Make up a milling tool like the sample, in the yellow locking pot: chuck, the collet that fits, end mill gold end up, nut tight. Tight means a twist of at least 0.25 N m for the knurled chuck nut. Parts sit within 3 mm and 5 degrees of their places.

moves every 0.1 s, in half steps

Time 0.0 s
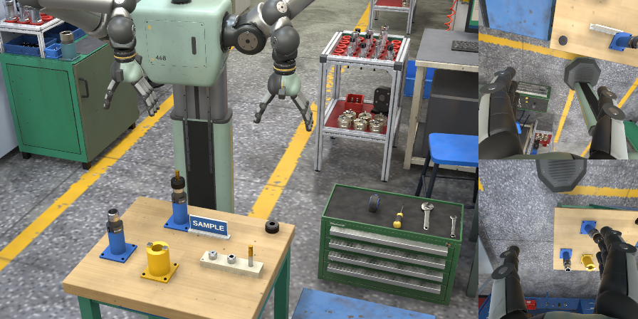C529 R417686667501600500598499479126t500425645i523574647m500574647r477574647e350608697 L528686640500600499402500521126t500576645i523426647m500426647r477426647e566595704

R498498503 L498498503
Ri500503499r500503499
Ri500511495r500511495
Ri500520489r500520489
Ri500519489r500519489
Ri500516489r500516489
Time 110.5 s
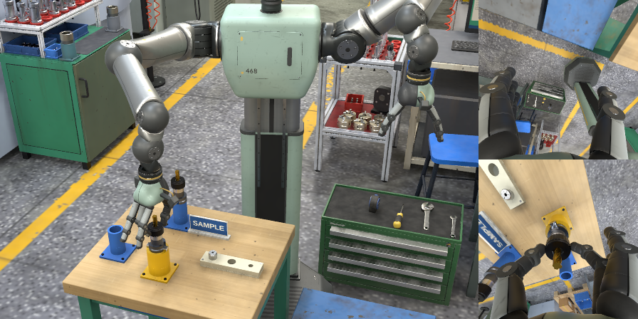C529 R442732578500600500441500419038t500470645i523578645m500527647r477589640e420640646 L613686619500600499400500510126t500576645i523426647m500426647r477426647e643595687

R499500502501398498500t500499500m500501500e512482497
R500498503500386500500t500497500m500503500
R500496503500384500500t500495500i500508496m500506500r500505497
R500498503501386498500t500495500i500514492r500506496e514478498
R498500503501386498500t500497500i500514492
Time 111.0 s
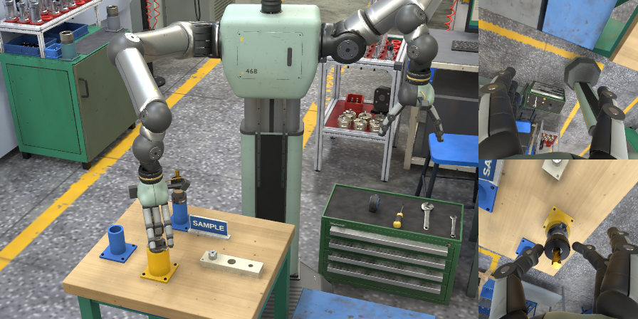C529 R442732578500600500539500408048t500466645i523585642m500531647r477591638e422634646 L613686619500600499400500510126t500576645i523426647m500426647r477426647e643595687

R498498503500386500500t500499500i500513492r500509493
R500498503500386500500i500510493r500509493e507496498
R500498503501384498500i500509493r500505495
R498500503501388498500r500504496e506504495
R498498503500386500500e502506497
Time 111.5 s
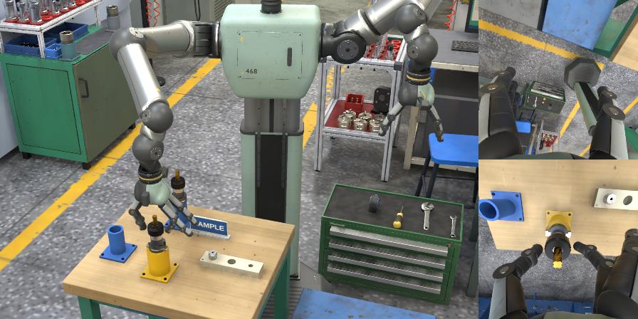C529 R443732578500600500600500491050t500465645i523601631m500533647r477598633e424632646 L613686619500600499400500510126t500576645i523426647m500426647r477426647e643595687

R498498503500384500500r500502498e502506497
R499498504501386498500e501506498
R500498503501386498500e502508497
R499500502500386500500r500503498
R499500502500386500500e507498498
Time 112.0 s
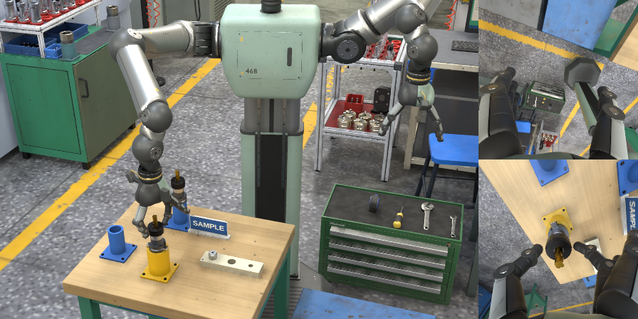C529 R442732578500600500554500584050t500465645i523602630m500533647r477597634e423632646 L613686619500600499400500510126t500576645i523426647m500426647r477426647e643595687

R500498503501386498500r500504497e504502498
R498498503501386498500r500504496e504502498
R498498503500386500500e504502498
R498498503500386500500r500503497e501506498
R499498502501386498500
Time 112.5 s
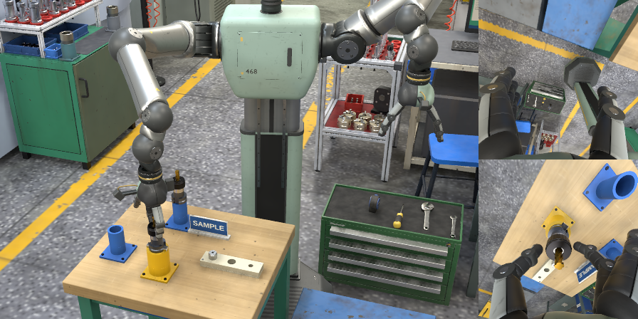C529 R442732578500600500461500592050t500465645i523602630m500533647r477599632e423632646 L613686619500600499400500510126t500576645i523426647m500426647r477426647e643595687

R500500503501386498500e505502496
R500498503498384499500e500508497
R499498502498392499500
R498498503500410500500r500504496e505504496
R500498503500436500500
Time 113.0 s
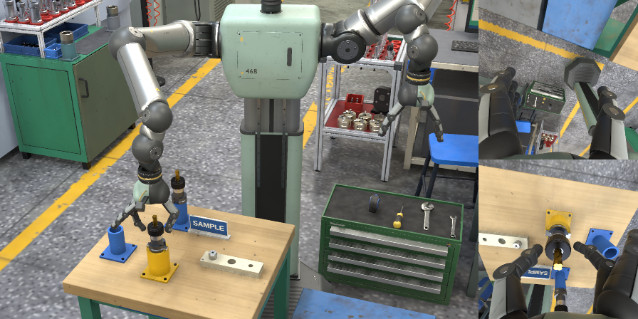C529 R442732578500600500400500506050t500465645i523602630m500533647r477600632e423631646 L613686619500600499400500510126t500576645i523426647m500426647r477426647e643595687

R498500503501466498500
R499498502
hold
hold
Rt500502500m500498500r500503497
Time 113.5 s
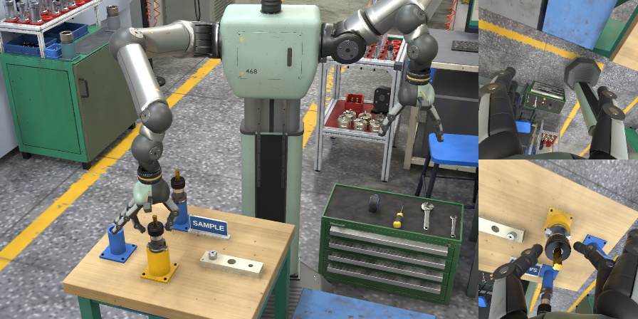C529 R442732578500600500400500491050t500465645i523602630m500533647r477600632e424631646 L613686619500600499400500510126t500576645i523426647m500426647r477426647e643595687

R499498502500502500500t500505500m500495500
R499498502500504500500
R499498504500506500500t500505500m500495500
R499498504499508502500t500505500m500495500
R498498503499514502500t500505500m500495500
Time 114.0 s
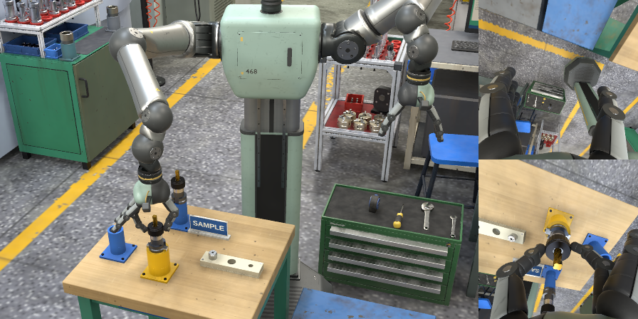C529 R442732578500600500400500496039t500471645i523602630m500527647r477599632e424632646 L613686619500600499400500510126t500576645i523426647m500426647r477426647e643595687

R499498502500532500500t500505499m500491498r500503497
R498500503500554500500t500518494i500496503m500472489r500501499
R499500504500578500500t500530487i500494505m500457477r500498502
R500498503500596500500t500533484i500494505m500453472r500495504
R500498503499604502500t500534484i500494505m500453472r500494504
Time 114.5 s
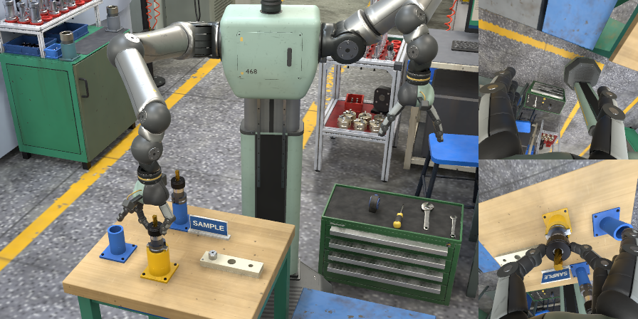C529 R442732578500600501419500559034t500474644i523596634m500525646r477595636e422636646 L613686619500600499400500510126t500576645i523426647m500426647r477426647e643595687

R500498503499608502500t500533485i500493505r500494504
R500498503497606500500i500493505r500495504e500510497
R500498503498604499500i500493504r500493504e505498496
R502498501500606500500i500493504m500452472
R502498501499606502500i500493504e505506496
